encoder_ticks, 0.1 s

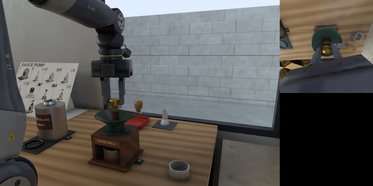R joints -6 12 90 0 78 165, 427 40 991, 0 0 -100, 36 -93 0, 37. Torso joints 397. Camera -46 -337 1157, 83 50 -23, 51 -86 -2
1976,2185,3072,2046,2934,3930,37,397

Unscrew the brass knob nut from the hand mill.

1976,2185,3073,2046,2933,3927,19,396
